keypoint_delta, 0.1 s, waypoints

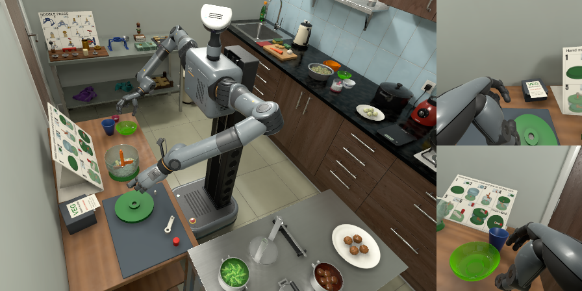R -433 1004 1358, -13 85 -51, -87 -35 -36, 61, tips 17 8 123, 27 85 125, 6 86 124, -13 41 66. L -210 865 712, -38 88 30, 62 0 78, 21, tips 17 -20 107, 26 -72 109, 6 -44 75, -13 -40 66. Base. Camera 1892, 8 66 75, 99 -12 0

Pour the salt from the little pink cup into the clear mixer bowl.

R458497510515495500510520523t500501500i500500500m500500500r500500500 L500501499500498502499498503t500499501i500500500m500500499r500500500 B500500500
